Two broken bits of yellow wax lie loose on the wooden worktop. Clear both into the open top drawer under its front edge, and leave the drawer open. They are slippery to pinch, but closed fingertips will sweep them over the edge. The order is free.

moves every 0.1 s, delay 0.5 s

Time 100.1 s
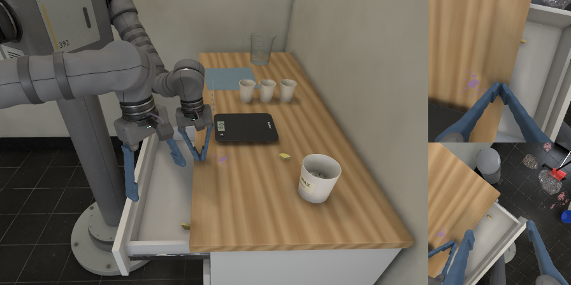C538 R470614358510599491435500424124e382549344 L491644409510599488401509492000e451614485

L527496502508518492500
L527497502507518492500
L527498502507518492500
L527498502508519492500
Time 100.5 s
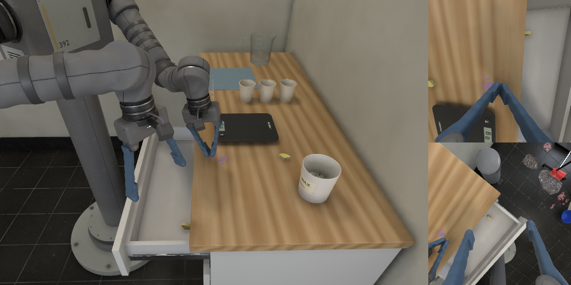C538 R470614358510599491435500424124e382549344 L500639410518598495403519518000e459607485

L527498501508519492500
L528499501508518492500e508493503
L528500502507518492500
L528500502507518492500
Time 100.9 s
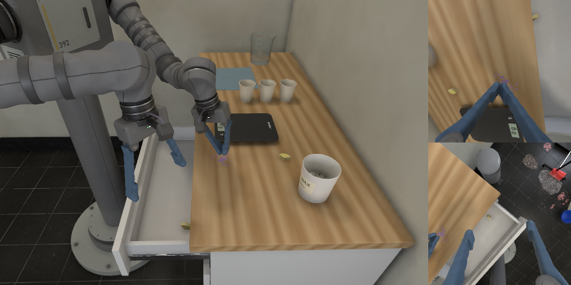C538 R470614358510599491435500424124e382549344 L511638411527596500413525542000e463602484

L527499501508518492500
L527500500508518492500
L527501500508518492500
L527501501507519492500e499504503
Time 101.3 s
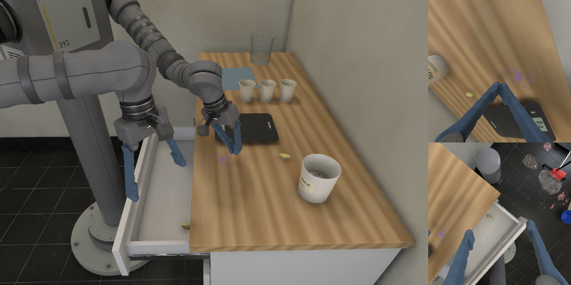C538 R470614358510599491435500424124e382549344 L519637411536593502426527561000e466600484

L527501501507519492500
L527502501508518492500
L527502501508518492500
L527501501507517492500
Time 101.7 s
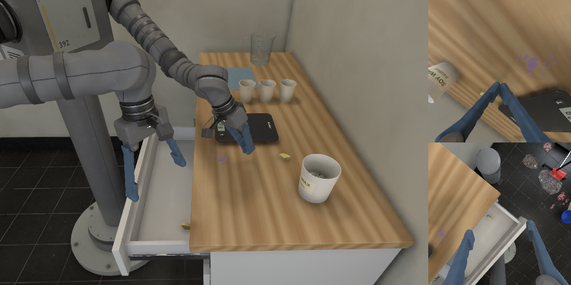C538 R470614358510599491435500424124e382549344 L531637411546589501447526581000e468598485

L525501501505514493500e498504501
L524502500504510495500
L520503500
L517502501
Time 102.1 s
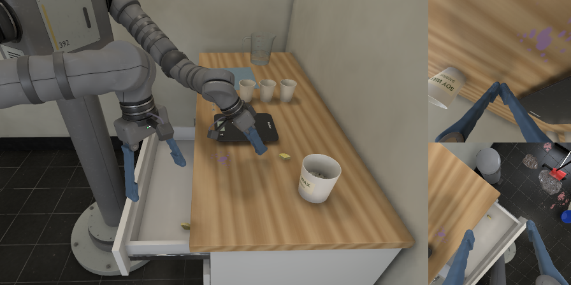C538 R470614358510599491435500424124e382549344 L541638411555584498470522593000e468599486

hold
L504500500
hold
hold
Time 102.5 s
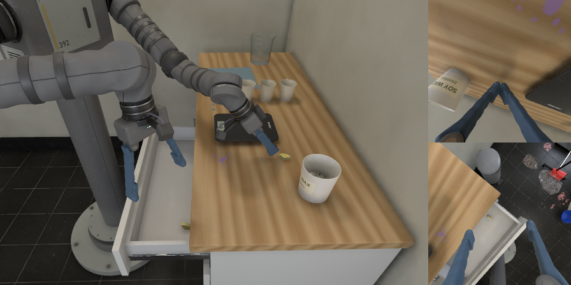C538 R470614358510599491435500424124e382549344 L550639411560580494487517598000e468599486

hold
L500500499500501500500
hold
L500500500
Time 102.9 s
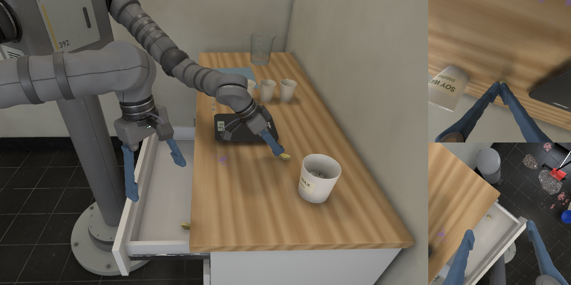C538 R470614358510599491435500424124e382549344 L553639412561579494488517598000e469597485

hold
hold
hold
hold
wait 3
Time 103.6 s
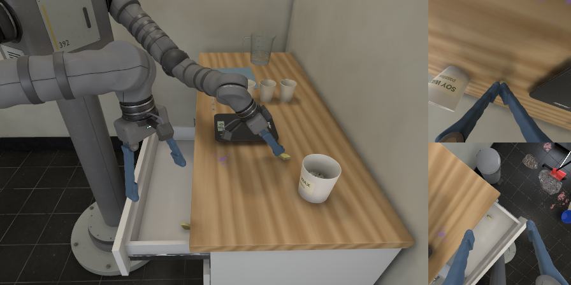C538 R470614358510599491435500424124e382549344 L553639411561579493489517598000e469597485

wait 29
L504500501
L510501502500500499500
L520501504500499498500
L528501506500499497500
L532501507e504483491
L531502506500500497500
L526503505
L519505504500500498500
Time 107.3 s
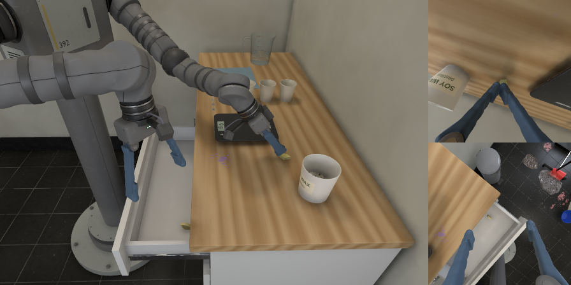C538 R470614358510599491435500424124e382549344 L555639412561579494489517598000e469597485

L511508502
L505511501
L499509499
L494508499
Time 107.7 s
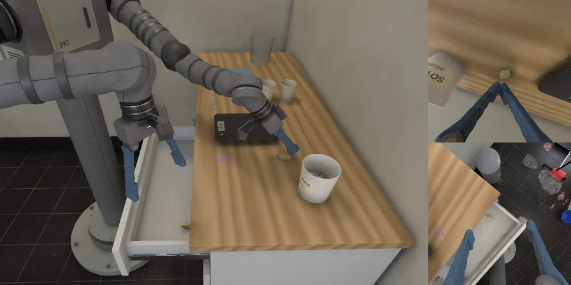C538 R470614358510599491435500424124e382549344 L567640414564577494488517598000e471590482

L489505497499500502500
L486502497499499503500
L484501497499499505500
L482501497500499505500
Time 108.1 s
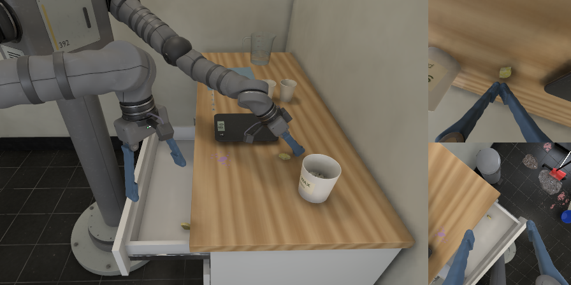C538 R470614358510599491435500424124e382549344 L571643415564576494489517598000e472584479

L480500496500500505500
L477501496500500504500
L474500495499500503500
L471501493499500504500
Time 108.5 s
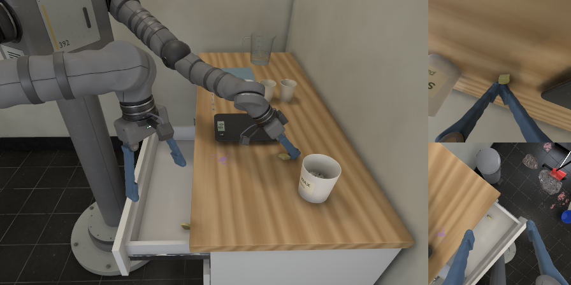C538 R470614358510599491435500424124e382549344 L567644414563577494488518598000e471588480

L466501491499500505500e492516505
L462501489499500505500
L457501489499500506500
L455500487499500506500
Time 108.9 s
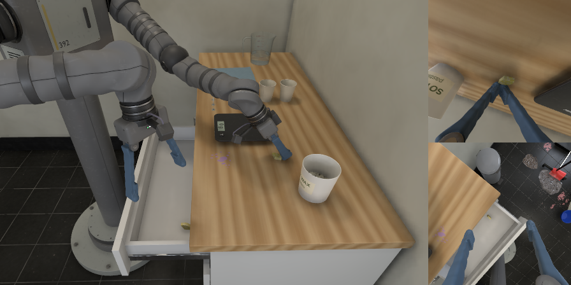C538 R470614358510599491435500424124e382549344 L559644413558581494486517598000e469592481

L454501487499500507500
L454502487499499507500
L453501487499499507500e489508498
L453501487499499507500e490507497
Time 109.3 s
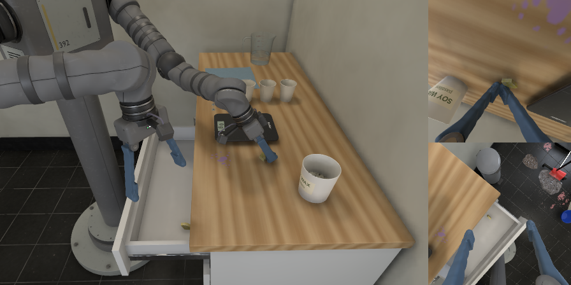C538 R470614358510599491435500424124e382549344 L548645410554584493486518597000e465599483

L454501487499500507500e490506497
L454502487499500508500e490504495
L454501487499500508500e493502495
L456500487500499507500e493501495
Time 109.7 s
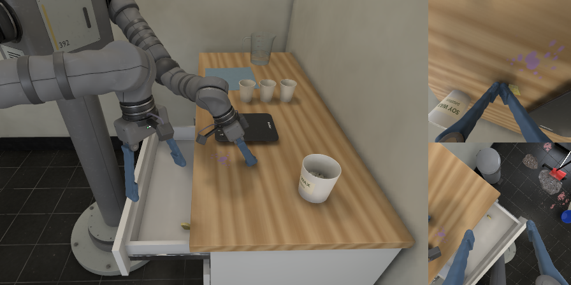C538 R470614358510599491435500424124e382549344 L529645405547588491484518597000e460604483

L460501489500499506500e492500494
L464501490500500506500
L467501491500500505500
L471500492499500504500
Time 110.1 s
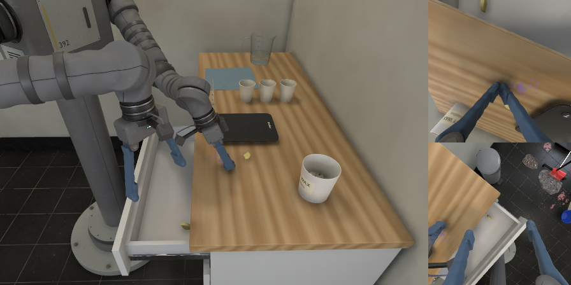C538 R470614358510599491435500424124e382549344 L512645400539591490482518597000e456607482

L477500493
L484500496
L491500498
L496500499
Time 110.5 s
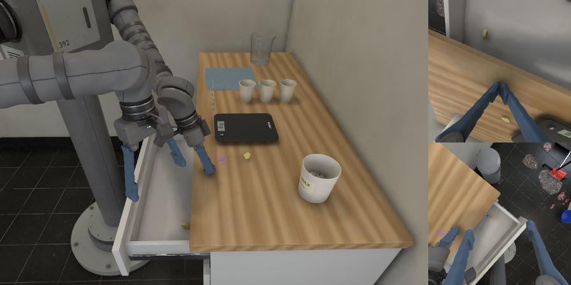C538 R470614358510599491435500424124e382549344 L498645397532594490480517596000e453608480

hold
hold
hold
hold
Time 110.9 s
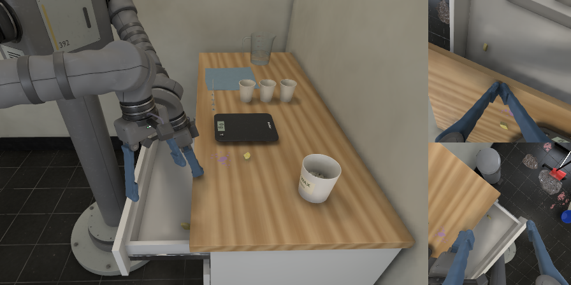C538 R470614358510599491435500424124e382549344 L490645395530595489479517596000e450609479

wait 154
R500500500500500500460 L500495500500500500540
R500500500500500500460 L500488500500500500540
R500500500500500500460 L501475500500500500540e514489500
R501500501 L502464503500500500540e521483500
R504501504500499499460 L506453510500500500540e530479505
R509502508500498499460 L510450519500500501540e537477512
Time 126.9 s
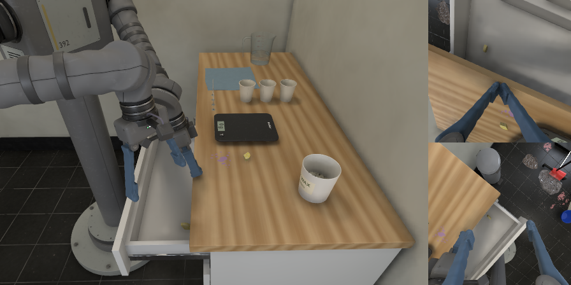C538 R470614358510599491435500424124e382549344 L489645394530595489479517596000e449609478

R519505517499496498460e516508507 L516455531500500501540e542480523
R528507525499494497460 L522465542500500501540e543485534
R537510534499492496460 L526478550500500501540e540492543
R542512539498491496460 L527487554500500501529
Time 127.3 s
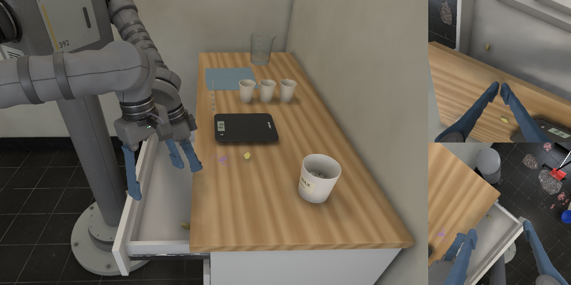C538 R470614358510599491435500424098e382549344 L489638395530595489480518596015e454606478

R546512542498490495460 L528493556
R546513544498490495460 L529495556
R546513543498489495472 L529495556
R547513543498489495500 L528495556
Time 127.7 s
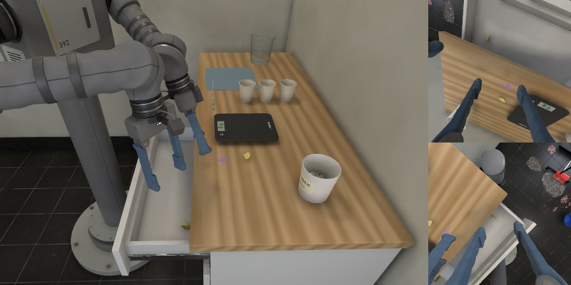C538 R476616363513599491438501421055e388551347 L494622404530595489480518596095e468599486

R547515541498489495500 L529495556
R547517540498490495500e534517536 L528495556501500500500e513497549
R548520538498490494500 L528495556e510497549
R548521536498490494500 L528495555e507497546
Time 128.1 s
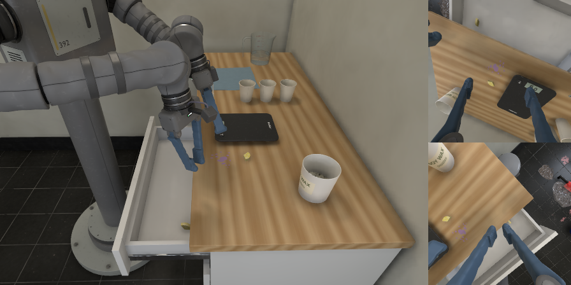C538 R493620378519598490448502415001e402554355 L505618424530595488480519596124e479599503

R549524534498490494500 L525496550
R548525532498490495500 L522496543
R545525528498492495500 L516498531
R539523523498494496500 L511498520
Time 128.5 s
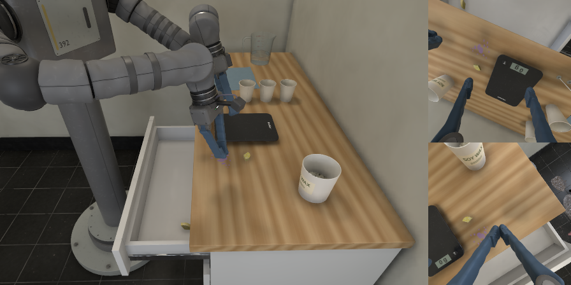C538 R510625393526596491460502408000e416558367 L515616444530595488480518596124e484600521

R529517515 L505499510
R518512510
R509506504500500499500
L500500500
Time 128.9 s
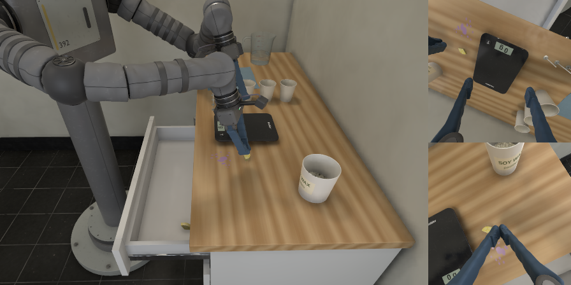C538 R528634406532594493472502404000e428565384 L525614463530595488480518596124e486599537

hold
hold
hold
hold
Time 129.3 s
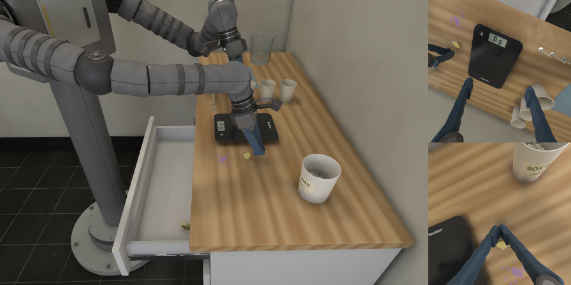C538 R539640412535593493478501403000e435568401 L528614468529595489480518596124e486599540

hold
hold
hold
hold
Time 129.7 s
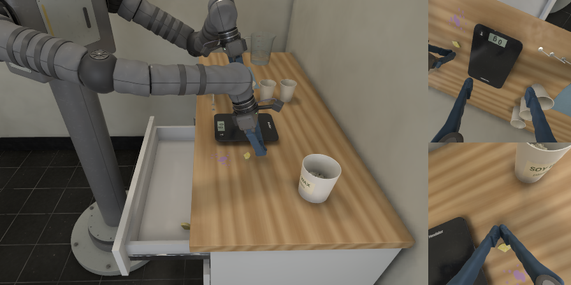C538 R540641413536593493478501403000e435569403 L528614468530595489480518596124e486599540

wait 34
R498503500
R495507499500501501500
R492511499
R489512499500502502500
R487509501
R485504502501501502500
R482501504501500502500
R479500505501500503500
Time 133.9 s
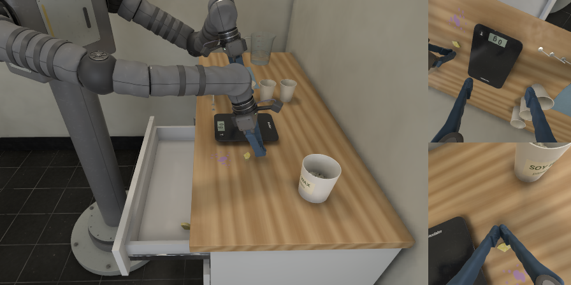C538 R539642413535593493477501403000e435569402 L528614468530595489480518596124e486599540

R476500506501500503500
R474500506501500504500e492493479
R470501507501500504500
R465501509501500505500
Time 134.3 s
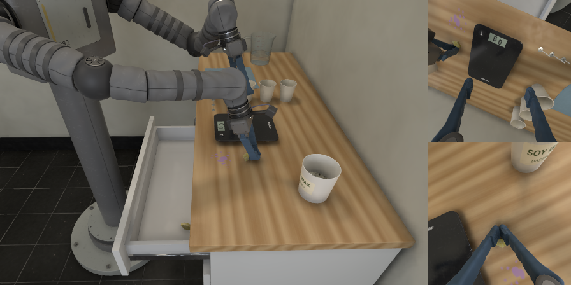C538 R535646413533594493475501403000e433571398 L528614468530595489480518596124e486599540

R460500510501500505500
R456500510501500506500
R454501511501500507500
R454501511501500507500
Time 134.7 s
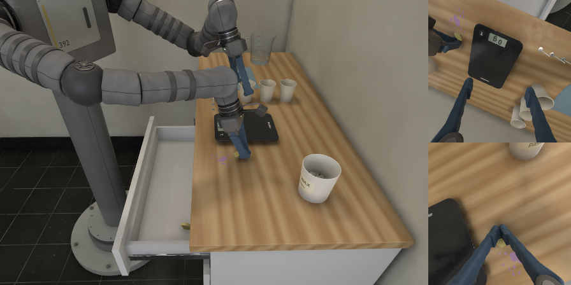C538 R527646415530595493475501403000e430570390 L528614468530595489480518596124e486599540

R458501510501500506500
R464500509501500505500
R469500507501500504500e490502488
R472500506
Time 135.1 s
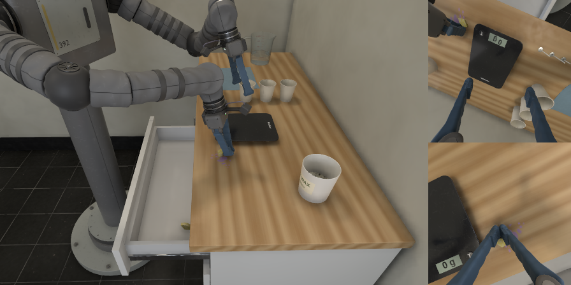C538 R513646419525597494475501403000e425567381 L528614468530595489480518596124e486599540

R478501505
R484500504
R491500503
hold
